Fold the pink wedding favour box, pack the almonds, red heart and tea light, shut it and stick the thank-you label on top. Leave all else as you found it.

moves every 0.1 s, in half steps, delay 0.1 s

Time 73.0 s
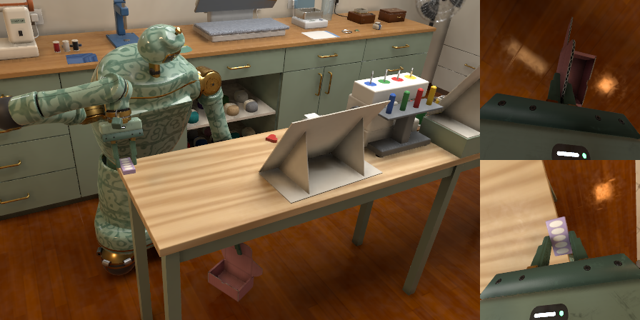C531 R429665514511597477410500457036e354628514 L517821589527594479439500421003e496729661

R500500500 B475538499
B481529499
B489516500
hold
hold
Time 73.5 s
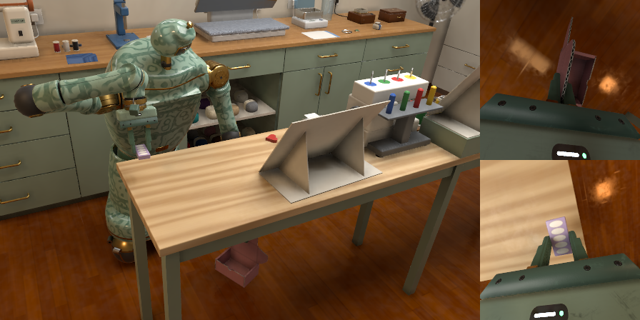C531 R434665528511597477410500457036e358628529 L522821603527594479439500421003e501729675

hold
hold
hold
hold
R498494501 L500494500e493498500
R498480504e498488504 L500480497e476490500
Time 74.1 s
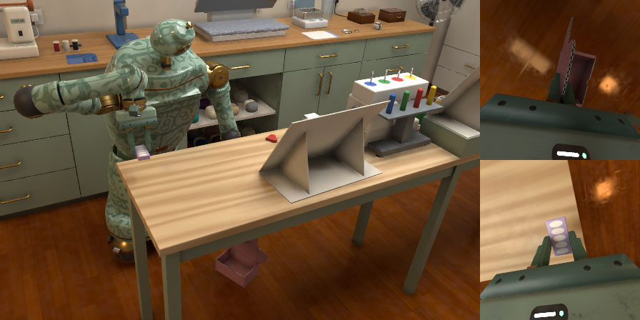C531 R434665528511597477410500457036e358628528 L522820603527594480439500421003e501729675

R496464505499500498500e497474507 L502464496499500498500e462478498
R496450505e497460512 L502450496e457466499
R497442502e498452514 L500442500499500498500e460462502
R498446501e498452514 L500444500e466460500
R500454500497500500500e498454514 L500454500e474458494
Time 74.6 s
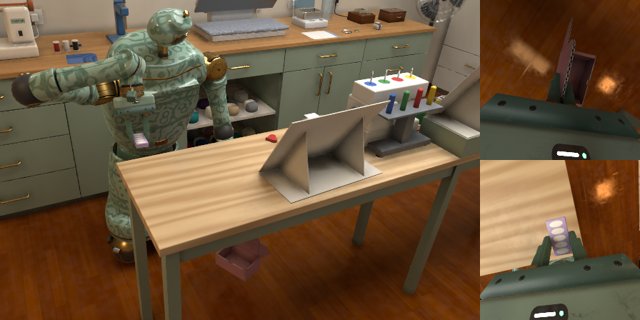C531 R433653529512597477410501457036e358618531 L523808602528594479439500421003e491721675

R500458500e498456514 L498460501e479456491
R500458500e498456514 L498458501e480456492
R500458500e498454514 L498456501e480456492
R500460500e499456513 L500458503e479456491
R500460500501500502500e499454513 L500458503e477454489
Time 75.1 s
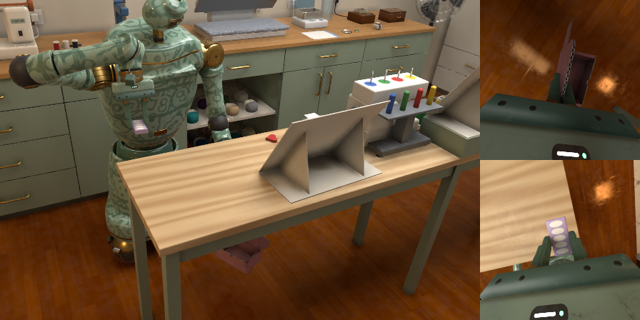C531 R433642529512596476410500457036e357606535 L523797602528594479439500421003e486709673

R500466500e499456513 L496466505501500502500e479452485
R502480499e499468508 L495482504e483460480
R502496499 L497496502e487480485
hold
R500498500
